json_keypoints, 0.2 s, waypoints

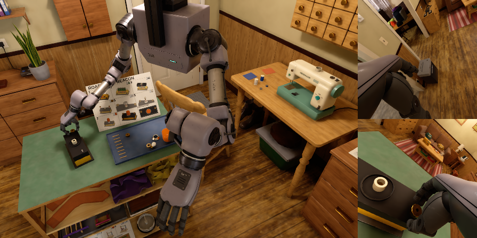R 371 -518 98, -1 -1 -100, 88 -47 0, 38, tips 15 20 124, 23 74 125, 5 73 125, -11 40 65, -27 38 59. L 592 424 470, 0 0 -100, -100 0 0, 96, tips 15 12 123, 26 -105 124, 5 -106 125, -16 -106 122, -40 -102 103. Base. Camera 840 642 1050, -61 -46 -65, -57 82 -5
{"right": {"points": [371.6, -517.4, 218.5, 344.7, -504.8, 98.6, 396.3, -532.0, 98.4], "thumb": [14.6, 20.0, 124.2], "index": [22.9, 73.6, 125.3], "middle": [5.0, 73.1, 125.1], "ring": [-11.3, 40.0, 65.3], "little": [-27.1, 37.7, 58.7]}, "left": {"points": [592.1, 424.6, 589.9, 534.0, 424.5, 470.0, 650.0, 424.4, 469.9], "thumb": [15.0, 12.0, 123.1], "index": [25.9, -105.4, 124.4], "middle": [5.0, -106.2, 125.3], "ring": [-16.1, -106.3, 121.7], "little": [-39.7, -102.0, 103.2]}, "base": [0.0, 0.0, 0.000]}

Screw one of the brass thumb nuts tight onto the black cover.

{"right": {"points": [370.3, -519.6, 219.5, 340.8, -517.5, 99.5, 399.2, -521.4, 99.4], "thumb": [14.7, 19.6, 124.2], "index": [23.2, 74.0, 125.1], "middle": [5.0, 73.0, 125.2], "ring": [-11.5, 40.1, 65.3], "little": [-27.4, 37.7, 58.4]}, "left": {"points": [592.1, 424.6, 590.0, 534.2, 424.5, 470.0, 650.2, 424.5, 470.1]}}
